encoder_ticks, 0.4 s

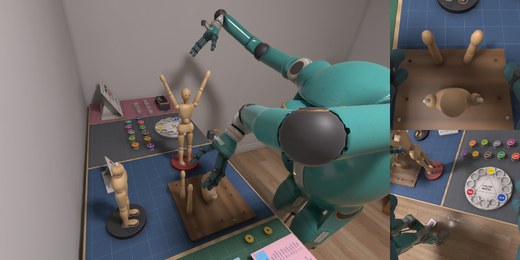R joints 41 91 5 67 123 -99 60, 442 -500 419, 43 61 -67, 61 -74 -28, 126, tips 0 -75 146, 12 74 147, -12 74 147. L joints 97 47 -92 122 -131 91 29, 477 120 146, 62 22 -75, 31 -95 -2, 108, tips 0 64 146, 12 -62 147, -12 -62 147. Torso joints 481. Base. Camera 533 623 584, -5 -87 -49, -100 4 4
2518,3087,2107,2809,3446,922,2734,126,0,-75,146,12,74,147,-12,74,147,3154,2577,996,3440,562,3084,2381,108,0,64,146,12,-62,147,-12,-62,147,481,0,0,2048

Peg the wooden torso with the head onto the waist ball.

2520,3086,2105,2809,3444,922,2734,126,0,-75,146,12,74,147,-12,74,147,3121,2503,964,3485,526,3158,2515,108,0,64,146,12,-62,147,-12,-62,147,481,0,0,2048
